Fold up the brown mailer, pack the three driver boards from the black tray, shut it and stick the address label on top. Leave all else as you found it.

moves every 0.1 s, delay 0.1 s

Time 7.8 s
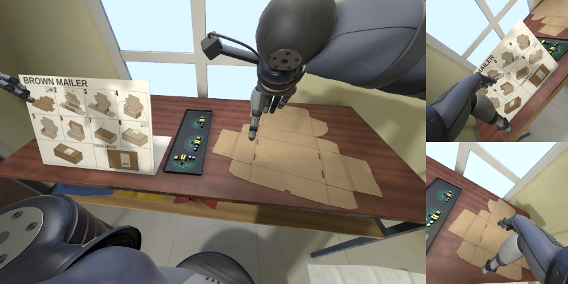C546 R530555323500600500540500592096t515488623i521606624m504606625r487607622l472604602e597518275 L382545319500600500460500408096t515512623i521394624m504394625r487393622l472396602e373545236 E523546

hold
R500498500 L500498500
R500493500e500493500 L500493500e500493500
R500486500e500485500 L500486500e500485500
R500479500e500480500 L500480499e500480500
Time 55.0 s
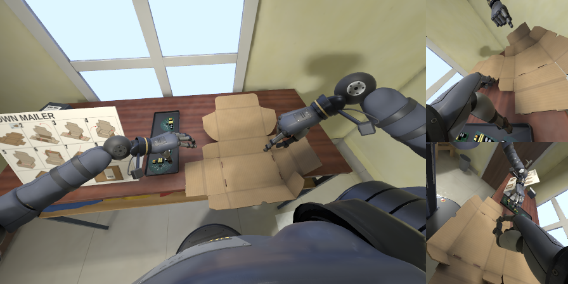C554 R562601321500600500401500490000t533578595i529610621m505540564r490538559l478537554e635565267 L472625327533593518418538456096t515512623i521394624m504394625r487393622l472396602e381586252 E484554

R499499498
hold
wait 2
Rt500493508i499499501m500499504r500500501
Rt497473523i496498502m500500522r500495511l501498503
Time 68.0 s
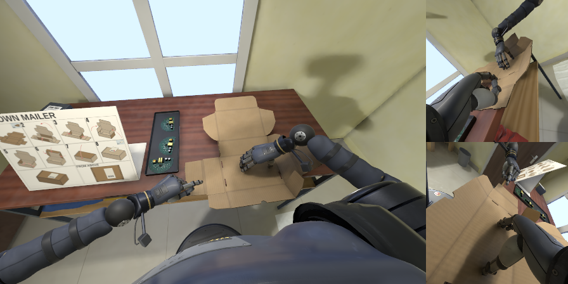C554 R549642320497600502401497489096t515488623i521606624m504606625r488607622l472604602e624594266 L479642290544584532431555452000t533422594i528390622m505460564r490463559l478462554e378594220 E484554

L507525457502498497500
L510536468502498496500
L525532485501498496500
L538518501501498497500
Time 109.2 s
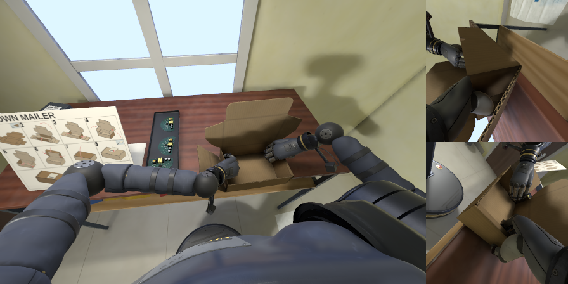C554 R571640329499597525401503486015t514536622i521566624m504566624r488566621l472569610e626592253 L515641323482567572402488487000t515463625i520450625m503452623r488453620l473452608e421591287 E484554

R502500502499499509500t505523490m500492497r500498500l500496500
R501500502499500507500t505522491i500486496m500493498
R499500501499500505500t505521492i500492498m500496500r500498500l500497500
R499500501499500503500t504521491i500490497m500496500
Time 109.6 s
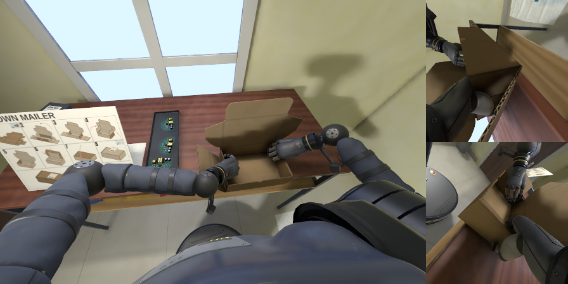C554 R572640329490597523401493486004t515541621i521560623m504561623r488564620l472565610e625594251 L515641323482567572402488487000t515463625i520450625m503452623r488453620l473452608e421591287 E484554

R498501501t504521491i499489496m500494499r500498500l500497500
Rt504522490i499487495m500492497l500497500
R498501501500500501500r500498500
R498501501l500497499
R498501501501500501500t505522490i500488496
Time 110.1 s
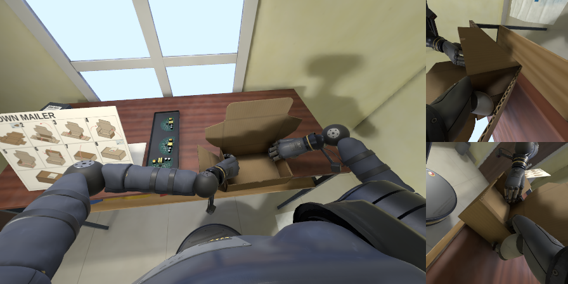C554 R573640329489597523401492486004t514541622i520559623m504560623r488562621l472562610e625595251 L515641323482567572402488487000t515463625i520450625m503452623r488453620l473452608e421591287 E484554

R498501501508500501500t505519492i500490497m500494498r500499500
R498501501515501501500t504518493i500491497
R498500502518502501500t504516494i500492497
R498500504519502501500r500499500l501499500
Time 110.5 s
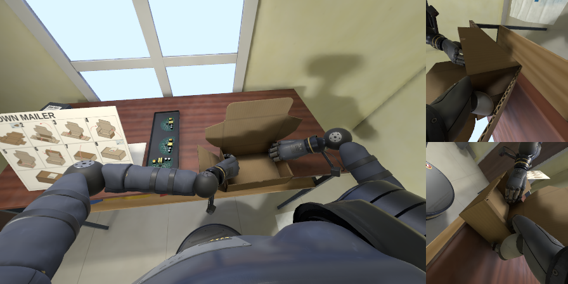C554 R572640329488592537401493485004t515540622i520559624m504560624r488561621l472561609e621598243 L515641323482567572402488487000t515463625i520450625m503452623r488453620l473452608e421591287 E484554

R498501505519501500500t503516494i500493498
R498501504519501500500t502516494i500494498
R499501504519501500500t502515494
R499502504519501499500t501515494r500499500
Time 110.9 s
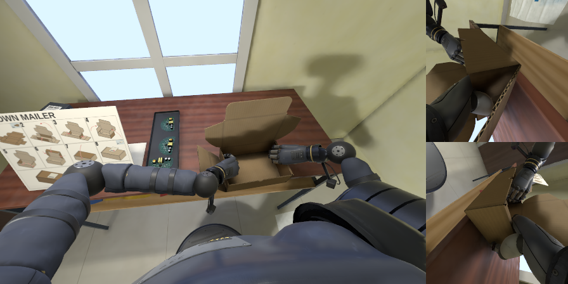C554 R572640331489579560401497485005t516539623i521559624m504560624r488561621l473561609e614603231 L515641323482567572402488487000t515463625i520450625m503452623r488453620l473452608e421591287 E484554

R499505504518500497500
R499510504518500496500t498512496i499495499l500499500
R500513504514499498500t497504499i500498500m500499500l499500500
R501516504t497500500i500501500m500502501r500502500l500501500
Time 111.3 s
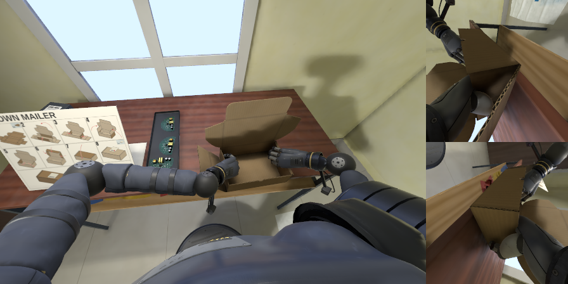C554 R572639332493566575401505487005t522538623i521558624m504558623r488560621l473560609e610606226 L515641324482567572402488487000t515462625i520450625m503452623r488453620l473452608e422591288 E484554

R502517505i500502500r500501500l500502500
Ri500502500m500502500
Rt498502499i500501500
Ri500498500
